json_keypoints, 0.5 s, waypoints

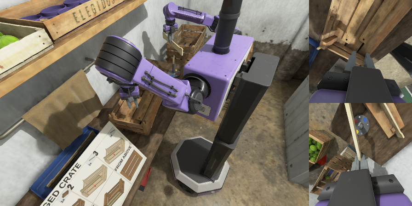R 507 -348 1082, -1 0 -100, 53 85 0, 6. L 380 254 1005, 1 1 -100, -76 -65 -1, 28. Base. Camera -93 597 1628, 45 -50 -74, -80 -59 -10
{"right": {"points": [508.0, -348.2, 1202.1, 500.4, -359.1, 1082.2, 514.2, -337.0, 1082.1]}, "left": {"points": [379.4, 251.9, 1125.2, 361.8, 238.0, 1004.9, 398.3, 269.2, 1005.6]}, "base": [0.0, 0.0, 0.000]}

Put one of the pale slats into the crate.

{"right": {"points": [507.9, -348.8, 1201.9, 501.9, -357.1, 1081.9, 512.6, -340.0, 1081.8]}, "left": {"points": [401.2, 47.0, 1123.6, 391.2, 25.0, 1003.6, 411.1, 68.8, 1003.6]}}
